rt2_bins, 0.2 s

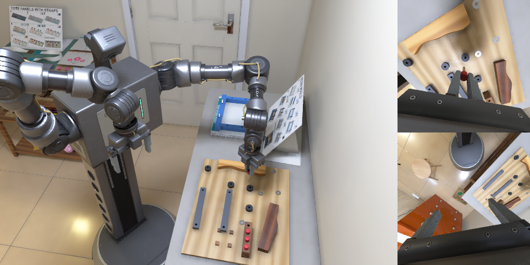R 364 -131 495, 0 0 -100, 0 100 0, 110. L 492 339 153, 1 0 -100, 99 -11 1, 16. Base. Camera 1043 -508 1282, -53 52 -67, 71 70 -1

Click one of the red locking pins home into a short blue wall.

0 128 128 128 128 128 128 0 98 164 128 128 128 128 236 128 128 128
